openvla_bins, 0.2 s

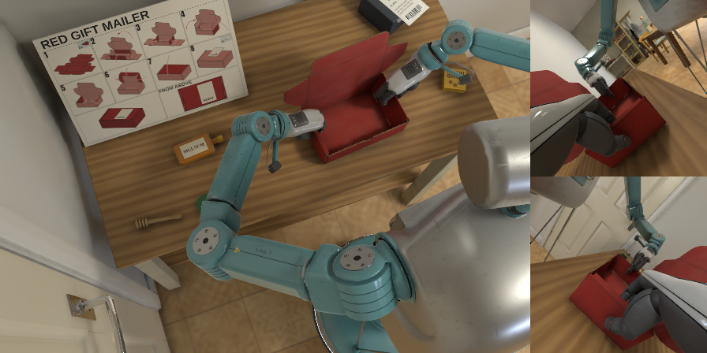R 300 -186 1433, -20 38 90, -87 35 -34, 10, tips 15 28 124, 16 56 122, 6 51 72. L 116 -105 1405, 23 16 96, -88 47 13, 0, tips 16 -37 124, 16 -55 125, 6 -46 63. Base. Camera 2139, 1 -29 -96

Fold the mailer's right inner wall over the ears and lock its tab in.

130 128 128 129 132 128 0 128 128 128 128 127 128 128 128 128 128 128 128 128 128 128 0 128 128 128 128 128 128 128 128 128 128 128 128
